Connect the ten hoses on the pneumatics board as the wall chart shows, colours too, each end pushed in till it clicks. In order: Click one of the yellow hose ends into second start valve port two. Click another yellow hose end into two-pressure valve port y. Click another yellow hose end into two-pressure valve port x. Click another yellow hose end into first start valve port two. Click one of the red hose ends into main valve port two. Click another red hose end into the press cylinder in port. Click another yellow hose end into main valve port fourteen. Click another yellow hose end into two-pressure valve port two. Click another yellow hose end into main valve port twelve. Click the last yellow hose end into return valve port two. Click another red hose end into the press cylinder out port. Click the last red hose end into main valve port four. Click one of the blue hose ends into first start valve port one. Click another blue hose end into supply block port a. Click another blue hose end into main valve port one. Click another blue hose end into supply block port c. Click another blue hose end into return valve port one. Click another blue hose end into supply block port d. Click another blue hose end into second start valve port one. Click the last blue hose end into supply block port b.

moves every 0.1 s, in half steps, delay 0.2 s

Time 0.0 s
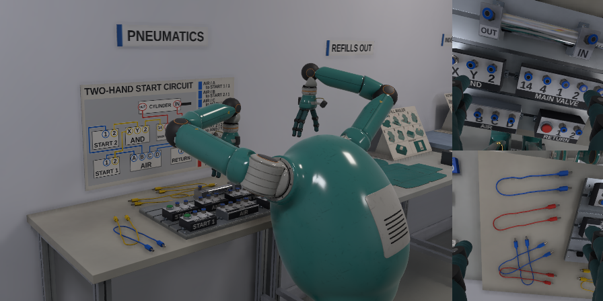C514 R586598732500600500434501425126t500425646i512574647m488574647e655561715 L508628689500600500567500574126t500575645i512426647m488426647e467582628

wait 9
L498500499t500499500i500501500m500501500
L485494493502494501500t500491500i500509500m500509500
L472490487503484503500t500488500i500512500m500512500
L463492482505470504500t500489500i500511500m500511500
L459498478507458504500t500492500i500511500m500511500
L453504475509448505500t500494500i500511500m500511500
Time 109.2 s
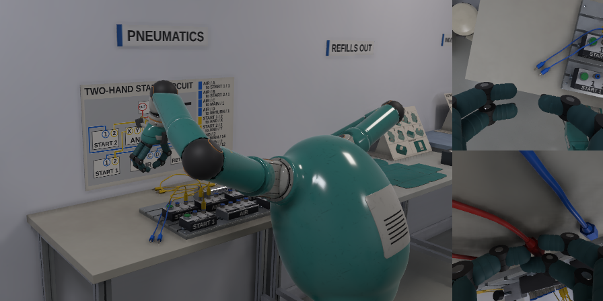C514 R571662718443577471524482405000t500494627i512518629m488499626e664576717 L448600588479596519567500574021t500520630i512481631m488482630e489573515

Ri500481491m500491494
R502498501
R502490501
R500480500t500514491
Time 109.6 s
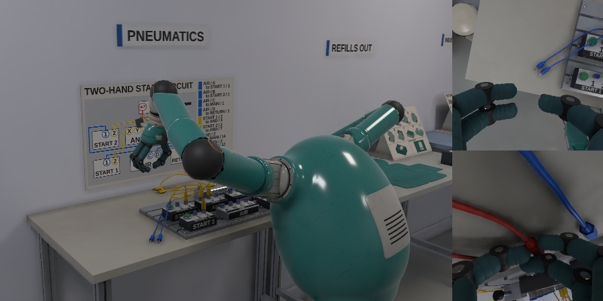C514 R571662718443577471524481405000t500494628i512517630m488498627e664576717 L448600588479596519567500574021t500520630i512481631m488482630e489573515

R498470499t500511493i500484492m500494496
R498458499t500508496i500487494m500497498
R500448500t500506497i500489495m500498499
R500440503496506499500
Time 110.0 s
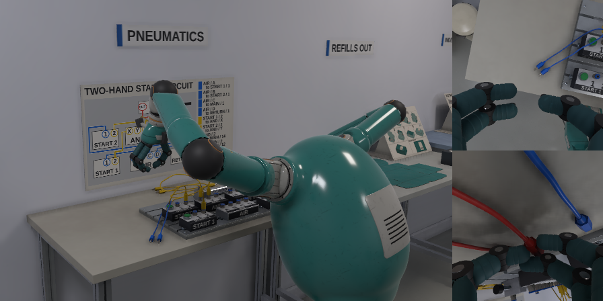C514 R571658718443577471524482405000t500494628i512516630m488498628e666575714 L448600588479596519567500574021t500520630i512481631m488482630e489573515

R500434506491512495500t500507495i500488494m500497497
R501418514486522488500t500509494i500487493m500495496
R503402524483528486500t500511492i500485492m500493495
R507396535482532484500t500513491i500484491m500492494
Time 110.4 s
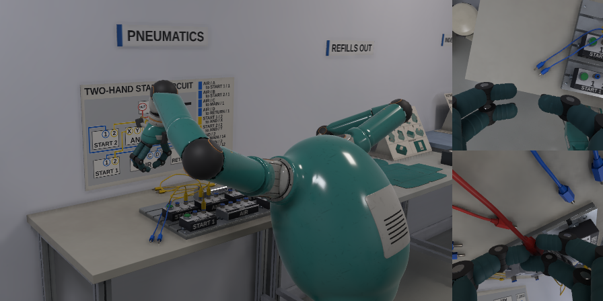C514 R571645719443577471519479404000t500493629i512516631m488499629e669573708 L448600588479596519567500574021t500520630i512481631m488482630e489573515

R509398545482532484500t500514489i500482490m500491493
R509406555482532484500t500516488i500481488m500490492e490498515
R509410566482532484500e485506530
R511418573483532486500i500480488e479504537
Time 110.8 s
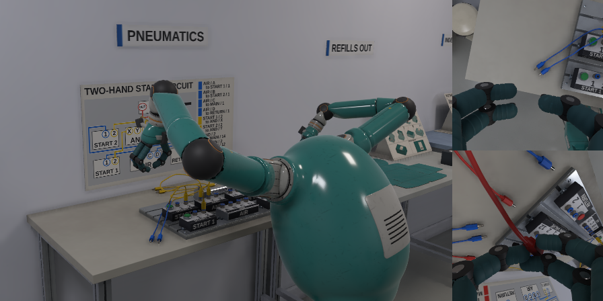C514 R573626724445580474497468405000t500494629i512516631m488499628e670571705 L448600588479596519567500574021t500520630i512481631m488482630e489573515

R512424579483534486500e472500539
R511428583483534486500
R508434586485534487500
R500438589486534485500
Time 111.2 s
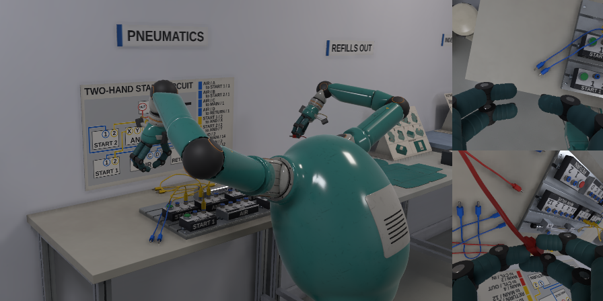C514 R576605741449583477467457416000t500494629i512516630m488498628e666571712 L448600588479596519567500574021t500520630i512481631m488482630e489573514

R490444586485534484500
R466466552479532482500
R445488509471530478500
R435508463467524471500
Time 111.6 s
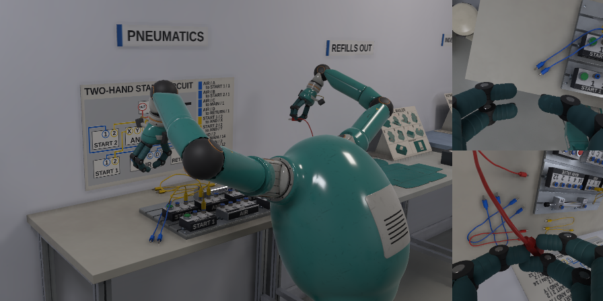C514 R577591759452585480443452433000t500494629i512516630m488498628e653575726 L448600588479596519567500574021t500520630i512481631m488482630e489573514

R433524430462520468500t500513492i500482490m500492495
R435534416460520466500t500512493i500483491m500494496
R438536413460520463500t500513491i500482489m500492494e445516524
R441540412463518460500t500515489i500481488m500491493
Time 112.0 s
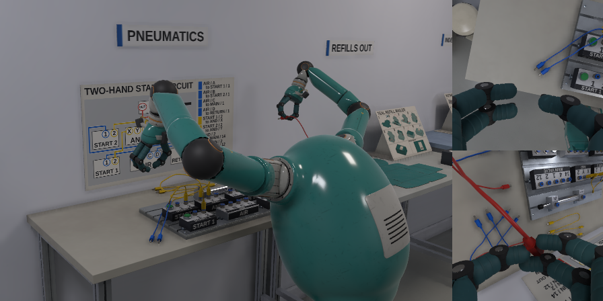C514 R564592754464587466423452458000t500494629i512516630m488498628e637582739 L448600588479596519567500574021t500520630i512481631m488482630e489573515

R443542412464518459500t500516488i500480487m500490492
R443544412465518457500
R444546415468518457500i500479487
R446550415472516455500e436522514
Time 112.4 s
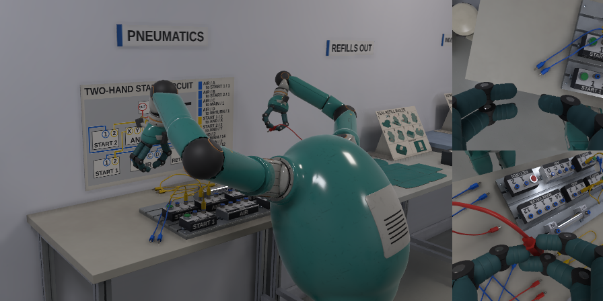C514 R552600734483582446407469482000t500494629i512516631m488498628e624586744 L448600588479596519567500574021t500520630i512481631m488482630e489573515

R448554416473514451500
R450558420476512451500
R451564424478512452500
R459570431481510455500
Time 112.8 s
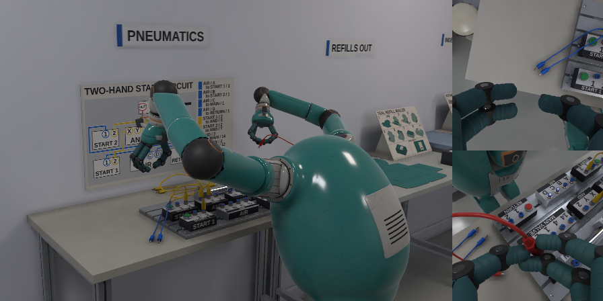C514 R540611716503571430400500497000t500494629i512516631m488498628e609592747 L448600588479596519567500574021t500520630i512481631m488482630e489573515

R466574442484508457500
R477568462491504474500t500515490i500480488m500491493
R488554480t500511493i500483490m500494495
R498530493t500512493m500493495
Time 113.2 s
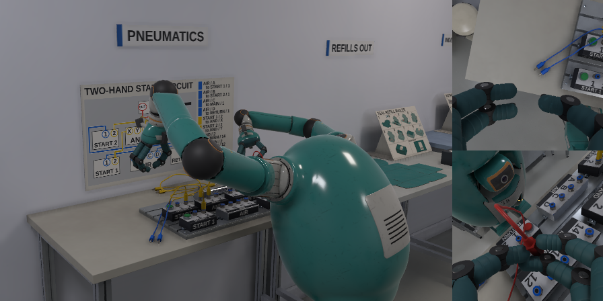C514 R531625701520556420406534501000t500494629i512516631m488498628e594601747 L448600588479596519567500574021t500520630i512481631m488482630e489573515

Rt500511494m500494496
R500500500
Rm500494495
hold
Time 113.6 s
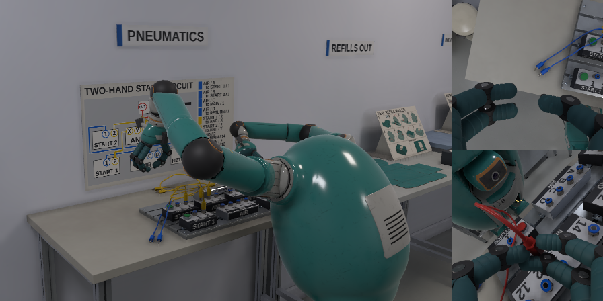C514 R530633698521554419407538501000t500494630i512516631m488498628e592606746 L448600588479596519567500574021t500520630i512481631m488482630e489573515

hold
R500500503
R504504514497502497500
R508510525492504494500
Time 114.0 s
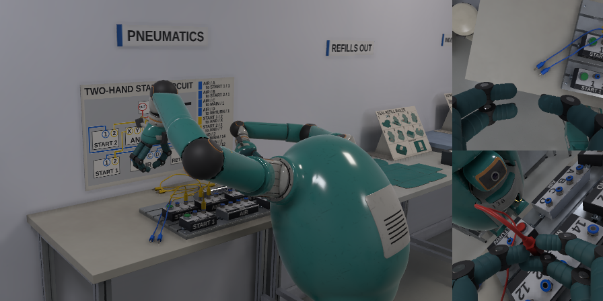C514 R530633698521555419407538501000t500494630i512516631m488498629e592606747 L448600588479596519567500574021t500520630i512481631m488482630e489573515

R511516530492502494500
R511522530494502495500
R507522519
R504522511
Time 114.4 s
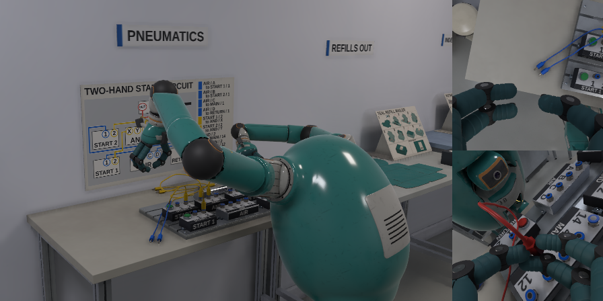C514 R531634702522551416409541501000t500494630i512516631m488498629e593607747 L448600588479596519567500574021t500520630i512481631m488482630e489573515

R502520504
R502520501
R500516500
R500512500
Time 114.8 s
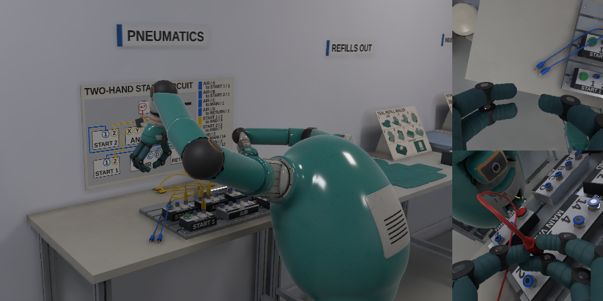C514 R532639705521549416409542501000t500494630i512516631m488498629e594610747 L448600588479596519567500574021t500520630i512481631m488482630e489573515

R500512500
R500512500
R500514500
R500516500t500512492i500482488m500492494
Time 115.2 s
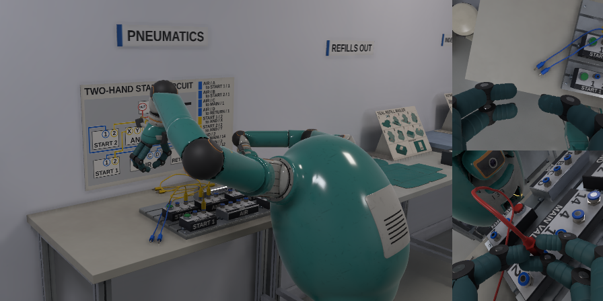C514 R532642705521549416409542501000t500494630i512516631m488498629e594611747 L448600588479596519567500574021t500520630i512481631m488482630e489573515

Rt500514491i500480487m500491493
Rt500516489i500479486m500490492
hold
hold
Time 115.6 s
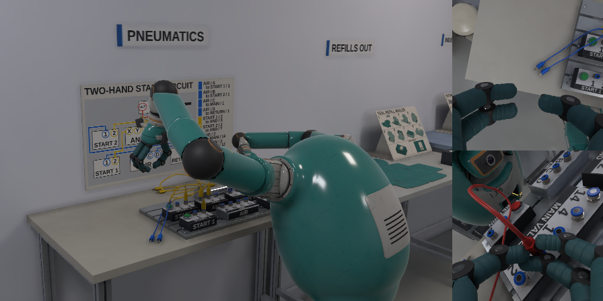C514 R532644705521549416409541501000t500494630i512516630m488497628e594612746 L448600588479596519567500574021t500520630i512481631m488482630e489573515

R500508500
R500510500
R500516500
R500522500
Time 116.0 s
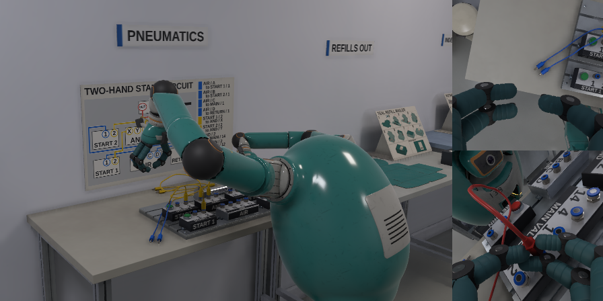C514 R532644705521549416409541501000t500494630i512515630m488497628e594612746 L448600588479596519567500574021t500520630i512481631m488482630e489573515

R502526501
R502528501t500518485i500482491
hold
hold
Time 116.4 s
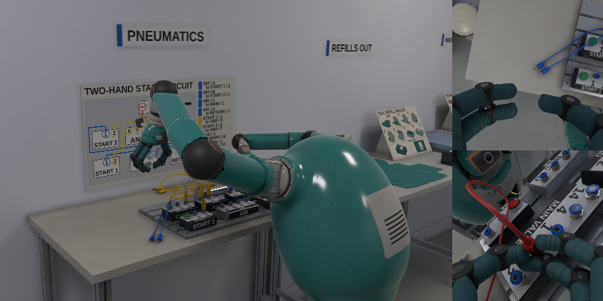C514 R532645705521549415409541501000t500493630i512515630m488497628e594613746 L449600588479596519567500574021t500520630i512481631m488482630e489573515

R502520501
hold
R502518501
R502508501
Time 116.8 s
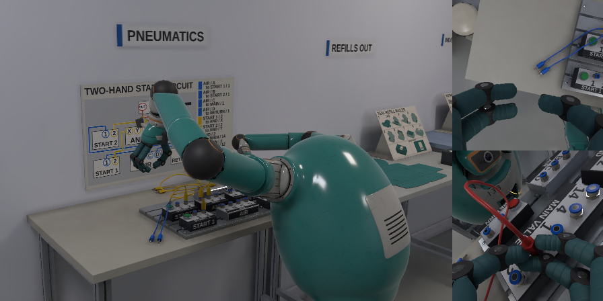C514 R532645705521549416408540501000t500493629i512515630m488497628e594613746 L449600588479596519567500574021t500520630i512481631m488482630e489573515

R502500501
R500498500
R500498500
hold
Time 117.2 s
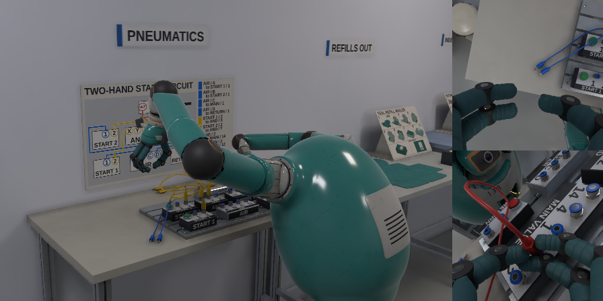C514 R532645705521550416409541501000t500493629i512515630m488497628e594613746 L448600588479596519567500574021t500520630i512481631m488482630e489573515

Rt500515488i500484492m500493494
Rt500512491i500486494m500496496
Rt500508494i500489496m500498498
Rt500509494
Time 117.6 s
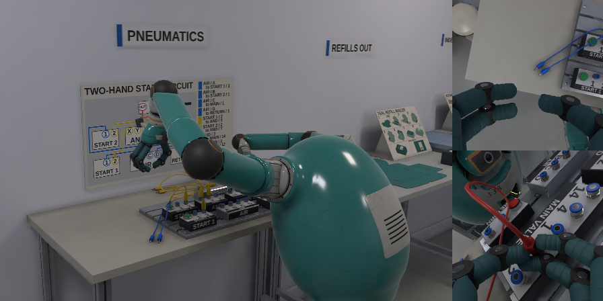C514 R532645705521549416409541501000t500494629i512516631m488497628e594613746 L448600588479596519567500574021t500520630i512481631m488482630e489573515

Rt500511492i500488494m500496496
Rt500508495i500491496m500496497
Rt500502499i500498499m500499499
R499498502t500499500i500501500m500501500
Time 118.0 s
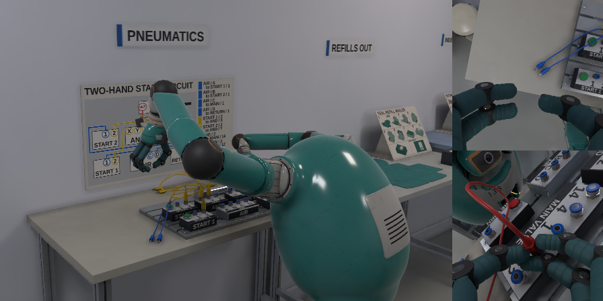C514 R532645705521549416409542501000t500493630i512516631m488498629e594613746 L448600588479596519567500574021t500520630i512481631m488482630e489573515

R497496503t500497500i500502500m500502500
R498494506t500496500i500503500m500503500
R498490512t500494500i500505500m500507500
R496486520t500490501i500508500m500517501
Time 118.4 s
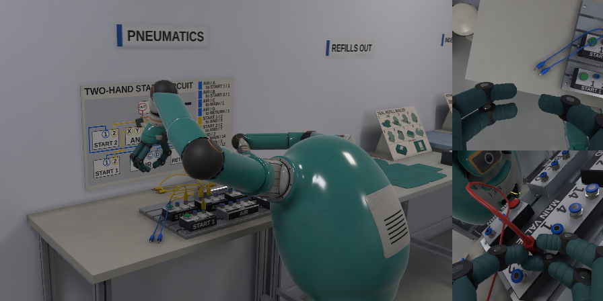C514 R532645706521549416409542501000t500492630i512517631m488500629e593613746 L448600588479596519567500574021t500520630i512481631m488482630e489573515

R489476538t500492500i500504500
R486466551i500500499m500512501
R485460558t500498499i500496499e473474495
R488456551506500500500i500495500
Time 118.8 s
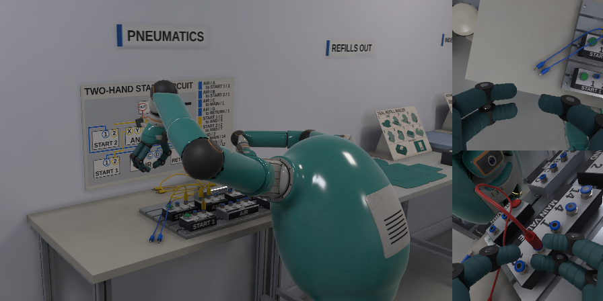C514 R531641711521549416409542501018t500483630i512523631m488513630e592611746 L448600588479596519567500574021t500520630i512481631m488482630e489573515

R498444527519500493500
R509434508532500488500i500498500e500434500
R521432500544502485500e516422500
R535436499551504483500e528414498
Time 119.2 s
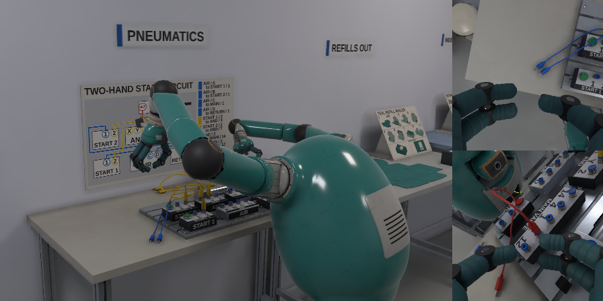C514 R529631721522554419410543504021t500481629i512519631m488518630e587605745 L448600589479596519567500574021t500520630i512481631m488482630e489573515

R551446499553506484500e544424498
R561464499554506486500e554436496
R568492500556508487500e558452497
R569514499556510490500e561464497
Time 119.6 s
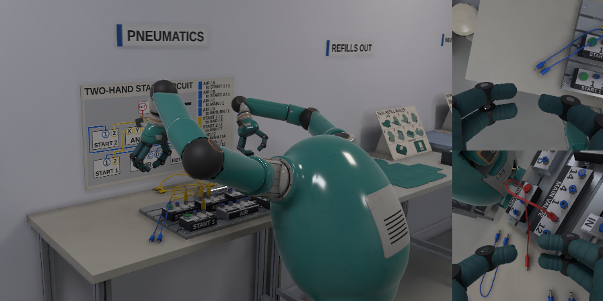C514 R536618721528576441416549523020t500481629i512518631m488519630e593587745 L448600588479596519567500574021t500520630i512481631m488482630e489573515

R564536499556512493500
R555548500556512496500
R544560498557512498500
R534566497554512501500
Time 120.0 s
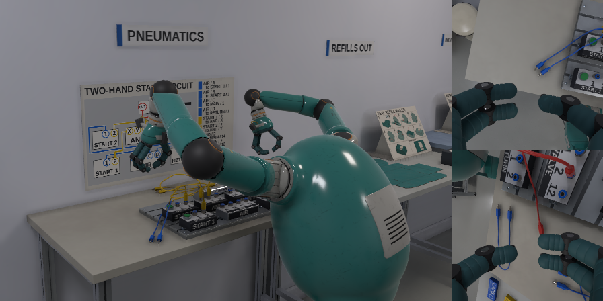C514 R551621721532592475422540549020t500481629i512518631m488519630e605579744 L448600588479596519567500574021t500520630i512481631m488482630e489573515

R525570495553510503500
R520570496550510506500
R512564495545510509500
R508558497538508508500
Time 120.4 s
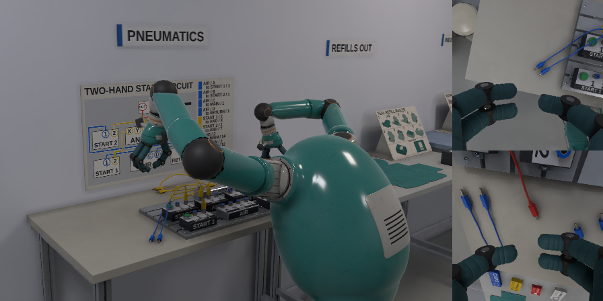C514 R558633722531595508427518566020t500481629i512518631m488519630e609580744 L448600588479596519567500574021t500520630i512481631m488482630e489573515

R505554497526506506500
R503544497515504505500
R501524498
hold
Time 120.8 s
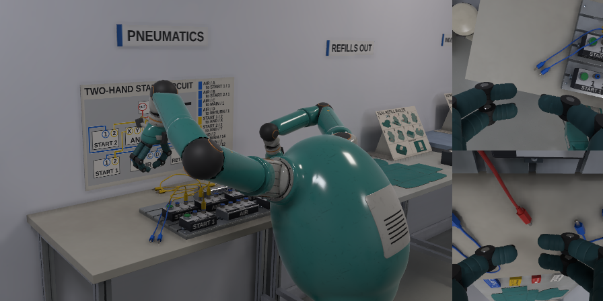C514 R561648722528589537432491573020t500481629i512518631m488519630e603584746 L448600588479596519567500574021t500520630i512481631m488482630e489573515

R500500500
hold
R500504500500496500500
R500516500501484498500t500504498i500496498m500497499
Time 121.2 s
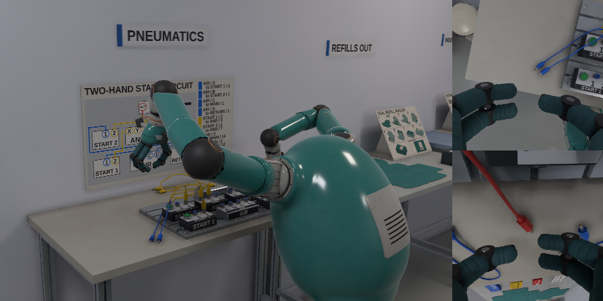C514 R561651722527588539433488573020t500481629i512518631m488519630e601586746 L448600588479596519567500574021t500520630i512481631m488482630e489573515

R503526500500474497500t500501500i500499500m500499500e502506501
R503530500498470499500t500505498i500496499m500496499
R501528498500472500500t500499501i500500501m500500501
R501528498500484500500t500504498i500496499m500496499
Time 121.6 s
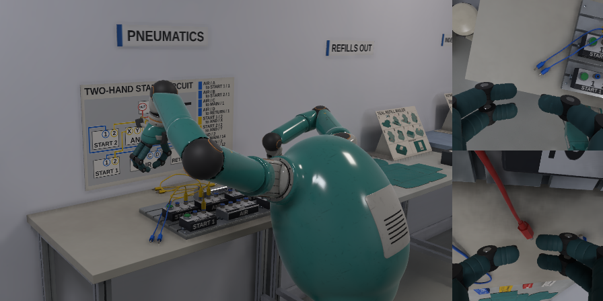C514 R561654722524588542425489565017t500483629i512516630m488517630e601587746 L448600588479596519567500574021t500520630i512481631m488482630e489573515

R500526500t500499500i500500501m500500501
R500522500t500499501
R500514500
hold
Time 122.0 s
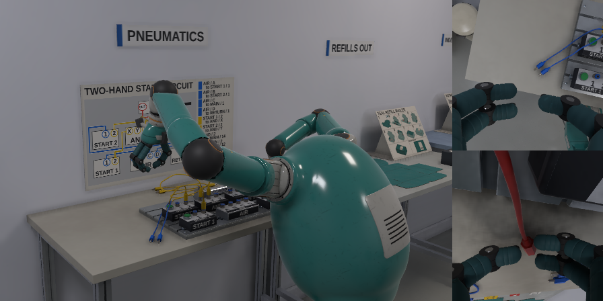C514 R561661722518588544417489555013t500484628i512515630m488515630e602590747 L448600588479596519567500574021t500520630i512481631m488482630e489573515

hold
Rt500502500i500499501m500498500
Rt500505500i500496500m500495500
hold
Rt500504500i500496500m500495500
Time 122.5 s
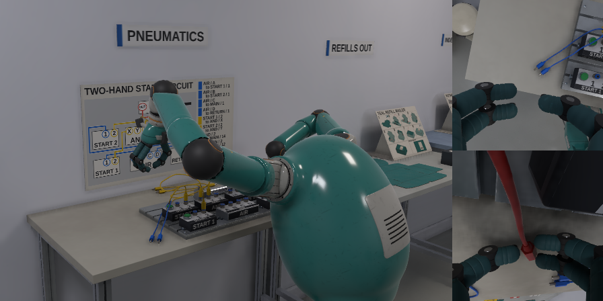C514 R561662722518588544417489555013t500484629i512514630m488515631e601591747 L448600588479596519567500574021t500520630i512481631m488482630e489573515

Rt500500499i500500501m500499499
Rt500501498i500499499m500498498
Rt500503498i500498499m500497498
hold
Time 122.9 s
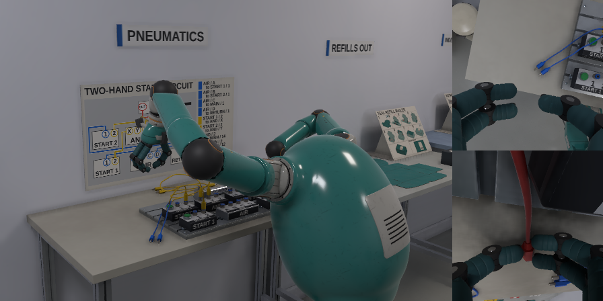C514 R561662722518588544417489555008t500487629i512512630m488512631e601591747 L448600588479596519567500574021t500520630i512481631m488482630e489573515

R502502501i500498500m500497499
Ri500497500m500496499
Rt500504498i500497499
Rt500505498i500496499m500495498
R502498501
R502492501t500506497
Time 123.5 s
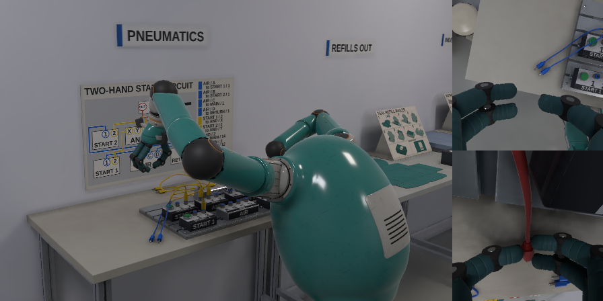C514 R561662722518588544417489555007t500487629i512511630m488511631e601591747 L448600588479596519567500574021t500520630i512481631m488482630e489573515

R500482500t500507496i500495498m500494497
R498472499t500508495i500494497m500494497
R498462499m500493497
R500452500t500509495i500493497
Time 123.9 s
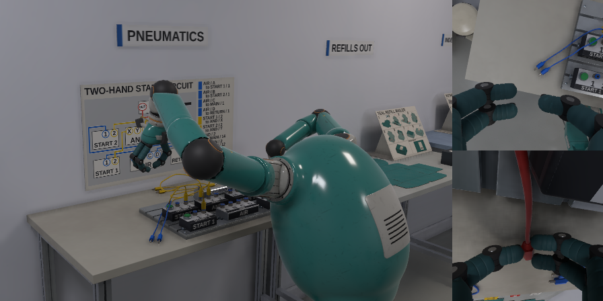C514 R561660722518588544417489555007t500487629i512511630m488511630e602590747 L448600588479596519567500574021t500520630i512481631m488482630e489573515

R497436503489498501500i500493496m500492496
R493422502475494502500t500510494i500492496
R486416501462490502500m500491496
R477418499454488505500t500511493e557468486
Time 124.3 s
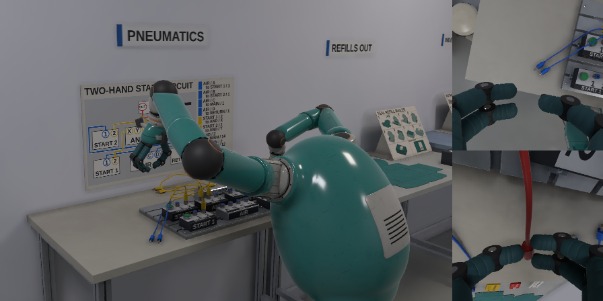C514 R561651722518588543417490555006t500487630i512511630m488511631e606584746 L448600588479596519567500574021t500520630i512481631m488482630e489573515

R464418499448486508500i500491495m500491495e539478488
R453420497445484509500t500512492e515486495
R441430495444484510500m500490495
R431444491447484513500t500513491i500490494
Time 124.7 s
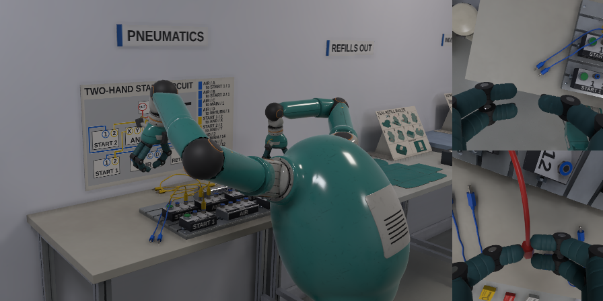C514 R557634721512598516413503550006t500487630i512511631m488511631e618577743 L448600588479596519567500574021t500520630i512481631m488482630e489573514

R424456488447486516500
R418468485446486517500t500514490m500489494
R415484485448486518500i500489493
R412498486448488521500
